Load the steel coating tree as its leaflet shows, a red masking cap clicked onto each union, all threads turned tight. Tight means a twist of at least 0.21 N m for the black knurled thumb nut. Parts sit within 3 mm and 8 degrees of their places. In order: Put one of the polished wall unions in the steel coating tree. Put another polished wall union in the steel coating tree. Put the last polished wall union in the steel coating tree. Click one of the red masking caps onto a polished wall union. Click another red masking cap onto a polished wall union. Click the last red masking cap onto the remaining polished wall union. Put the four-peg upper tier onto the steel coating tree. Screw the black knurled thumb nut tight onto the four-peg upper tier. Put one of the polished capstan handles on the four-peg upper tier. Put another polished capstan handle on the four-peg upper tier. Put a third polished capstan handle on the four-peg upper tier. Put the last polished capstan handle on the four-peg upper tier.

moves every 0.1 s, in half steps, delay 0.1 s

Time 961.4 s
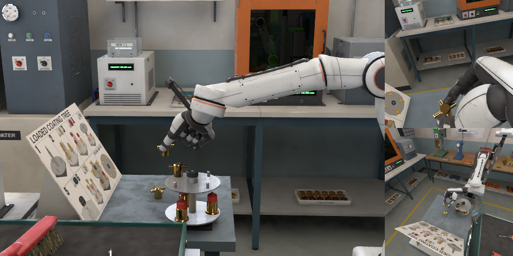C515 R478600580439574529543500590007t522546676i523585678m510563589r486560580l469559573e607541526

R551470407498522501500
R552476409498522501500
R554480409499524498500
R553484407499524498500
R551486407499524498500
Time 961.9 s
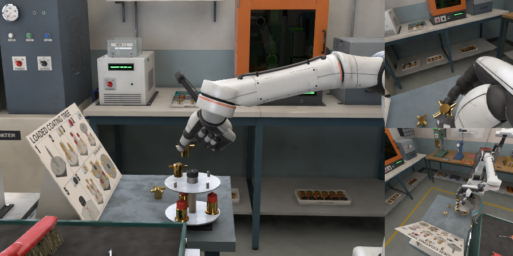C515 R493593556446574541561500579007t522546676i523585678m510563589r486560580l469559573e611540519

R549492412499522498500
R546500419499518498500
R538512436500514500500
R526524458500510500500
R515534479499508498500
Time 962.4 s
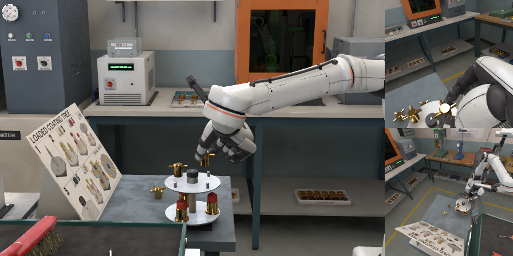C515 R505594535454574549573500568007t522546676i523585678m510563589r486560580l469559573e609540513

R507542494
R504536499
R502516501
R502500501498500501500
hold
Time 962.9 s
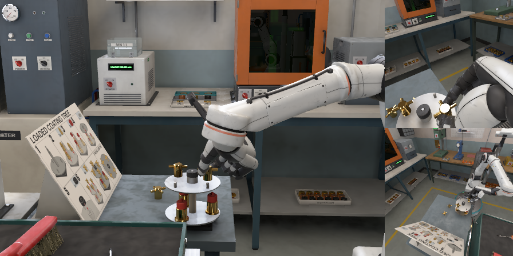C515 R506602534456574550575500566007t522546676i523585678m510563589r486560580l469559573e607542512

hold
hold
hold
R504498505
hold
hold
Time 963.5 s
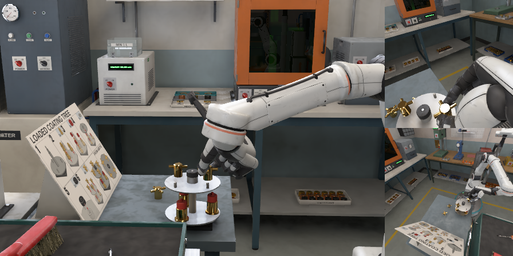C515 R506602534456574550575500566007t522546676i523585678m510563589r486560580l469559573e607541512

hold
R502504499496504501500
R502512499492506500500
R500516500
R501516502498502501500
R502518501
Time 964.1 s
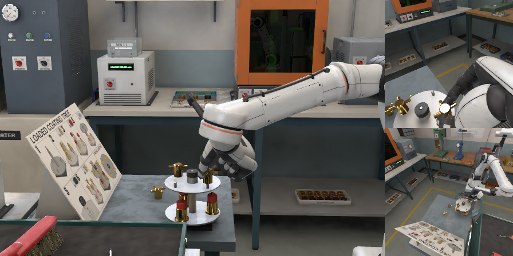C515 R506604534457576549577502564007t522546676i523585678m510563589r486560580l469559573e606542512

R502518501
hold
hold
hold
Rt502513497i501486496
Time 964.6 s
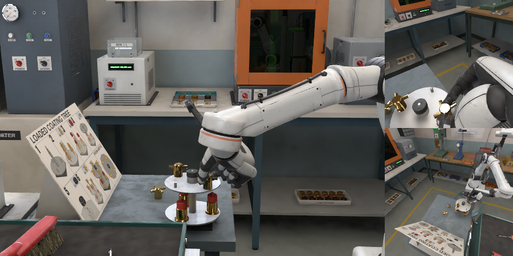C515 R506608534457576549577503564007t522546676i523585678m510563589r486560580l469559573e605542512

Rt501505499i501495499
R502496501t500499500i500501500
R502494499t500499500
Rt500498500i500502500
R504494499t500498500i500502500
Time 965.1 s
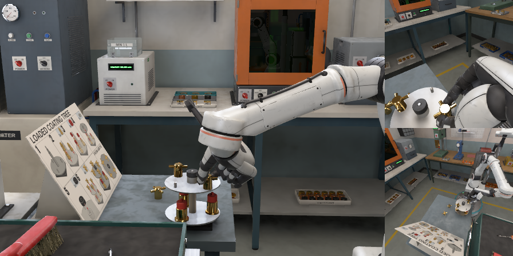C515 R506608534457576549577503564010t521544677i523588679m510563589r486560580l469559573e605542512

R509486495t500495500i499506500m500499503r500499502l500499502
R516476489t500492500i499509500r500498506l500498505
R516472498m499500507r500499505
R514474513500498500500m499499506r500498509l501498507
R511478539499494498500m500497507l501499506
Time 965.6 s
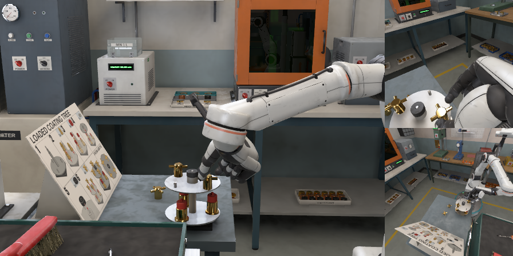C515 R508603532457576549577503564022t521537677i522597679m509562593r486558585l469557577e608541512

R507484562499488496500m500500509r500499506l501499506
R502488584497480497500m500501507l500500503
R498492598497472497500m500502505r500500502
R489492603496468495500
R477492599496468495500l501500500
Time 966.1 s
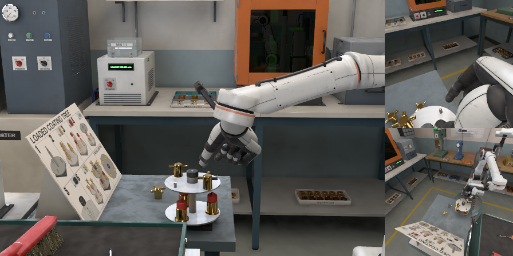C515 R508600549452578540566502575023t521535676i522598679m509562604r486557593l469556584e619537519

R462492595496468495500
R448494589496468495500
R434496578498468494500
R430500569500470494500
R431510560501470496500
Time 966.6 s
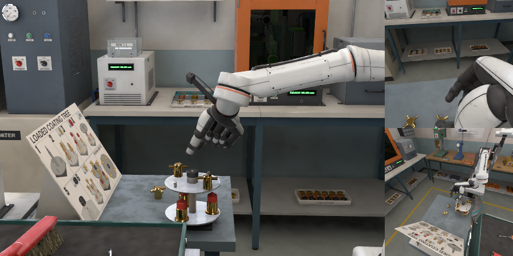C515 R496599573448583522541502591023t521535676i522598679m509562605r486557594l470556584e621537524

R441524549499472498500
R454540537499476498500
R468554527501476498500
R484568517501476498500
R496576507501478498500
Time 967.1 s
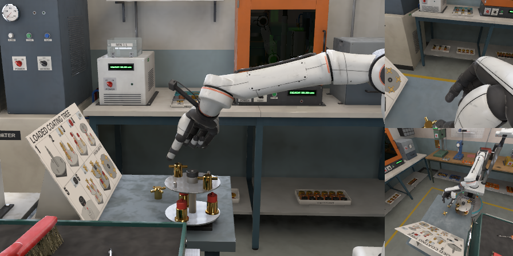C515 R481608584449586508517501598023t521535676i522598679m509562605r486557594l470556584e612539528

R501566502502486499500
R502550499500492500500
R502526499
R502508499
hold
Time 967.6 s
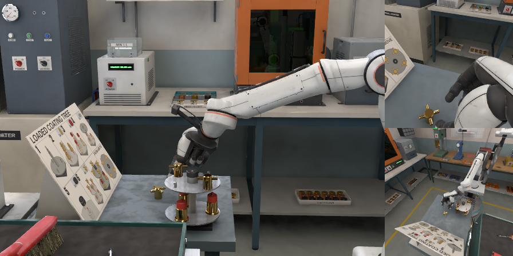C515 R480623585450587502505500600023t521535676i522598679m509562605r486557594l470556584e611540530

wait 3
R502498499
hold
hold
R492508502
R483520505
R473532507
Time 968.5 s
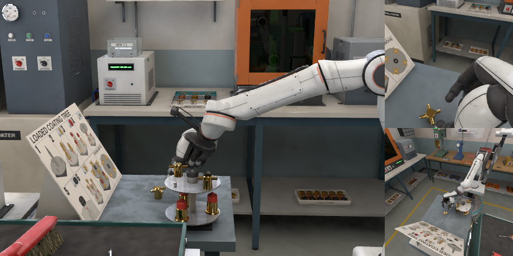C515 R478625585450587502505500600023t521535676i522598679m509562605r486557594l470556584e610540530

R469536508
R471538506
R478538502
R484530500
R490520501
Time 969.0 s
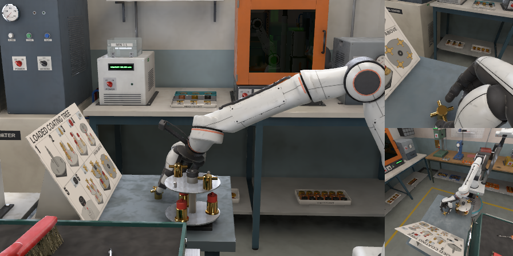C515 R471635586450587502505501600023t521535676i522598679m509562605r486557594l470556584e600544532

R496508501
R500500500
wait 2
Rt500505500i499493499
hold
Ri500494499
